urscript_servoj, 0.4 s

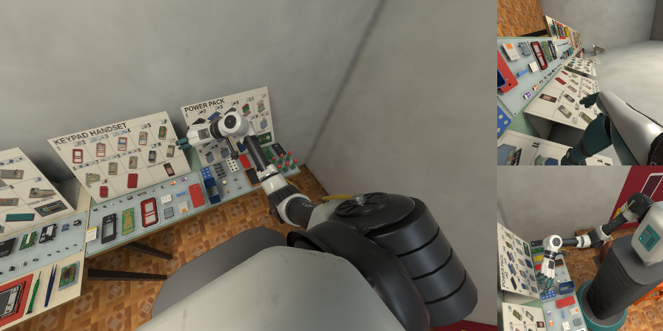R joints 25 9 82 -119 70 76, 576 -68 1002, 66 19 -72, -3 97 23, 96, tips 15 -12 123, 24 105 124, 6 106 125, -10 40 66, -22 39 60. Torso joints 414. Base. Head -29 54. Camera 59 -38 1506, 50 -28 -82, -48 -88 0
servoj([0.4358, 0.1566, 1.4396, -2.0713, 1.2153, 1.3185])
rq_move(0)
set_thumb([0.015, -0.012, 0.123])
set_index([0.024, 0.105, 0.124])
set_middle([0.006, 0.106, 0.125])
set_ring([-0.010, 0.040, 0.066])
set_little([-0.022, 0.039, 0.060])
set_torso([0.414])
set_base([0.000, 0.000, 0.0000])
set_head([-0.5002, 0.9500])

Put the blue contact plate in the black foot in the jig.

servoj([0.5078, 0.1391, 1.3700, -2.2176, 1.4951, 1.5616])
set_middle([0.005, 0.106, 0.125])
set_little([-0.021, 0.039, 0.060])
set_base([0.000, 0.000, -0.0001])
set_head([-0.4975, 0.9507])
